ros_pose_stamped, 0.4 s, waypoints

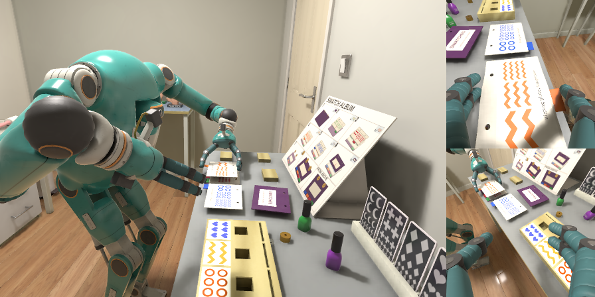R 451 -421 177, 27 78 -57, 94 -33 -1, 83, tips 0 -51 145, 12 49 147, -12 49 147. L 418 4 42, 11 -81 -58, -99 -9 -6, 117, tips 0 67 145, 12 -66 147, -12 -67 146. Base. Camera 652 -847 388, -25 92 -31, 96 27 3
right_pose: {position: {x: 0.4510, y: -0.4209, z: 0.1772}, orientation: {x: -0.723, y: -0.510, z: -0.378, w: 0.273}}
right_gripper: {position: 0.0825}
right_thumb: {thumb_x: 0.0000, thumb_y: -0.0505, thumb_z: 0.1454}
right_index: {index_x: 0.0115, index_y: 0.0491, index_z: 0.1469}
right_middle: {middle_x: -0.0115, middle_y: 0.0491, middle_z: 0.1469}
left_pose: {position: {x: 0.4175, y: 0.0039, z: 0.0415}, orientation: {x: 0.645, y: -0.611, z: 0.357, w: 0.289}}
left_gripper: {position: 0.1168}
left_thumb: {thumb_x: 0.0000, thumb_y: 0.0674, thumb_z: 0.1454}
left_index: {index_x: 0.0115, index_y: -0.0664, index_z: 0.1470}
left_middle: {middle_x: -0.0115, middle_y: -0.0667, middle_z: 0.1464}
base: {forward: 0.0000, left: 0.0000, turn_left: 0.000}

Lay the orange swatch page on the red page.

right_pose: {position: {x: 0.4514, y: -0.4209, z: 0.1770}, orientation: {x: -0.723, y: -0.510, z: -0.378, w: 0.273}}
right_gripper: {position: 0.0822}
right_thumb: {thumb_x: 0.0000, thumb_y: -0.0520, thumb_z: 0.1458}
right_index: {index_x: 0.0115, index_y: 0.0485, index_z: 0.1468}
right_middle: {middle_x: -0.0115, middle_y: 0.0485, middle_z: 0.1468}
left_pose: {position: {x: 0.4272, y: 0.0058, z: 0.0372}, orientation: {x: 0.645, y: -0.608, z: 0.362, w: 0.289}}
left_gripper: {position: 0.1162}
left_thumb: {thumb_x: 0.0000, thumb_y: 0.0671, thumb_z: 0.1457}
left_index: {index_x: 0.0115, index_y: -0.0663, index_z: 0.1471}
left_middle: {middle_x: -0.0115, middle_y: -0.0659, middle_z: 0.1465}
base: {forward: -0.0001, left: -0.0002, turn_left: 0.000}
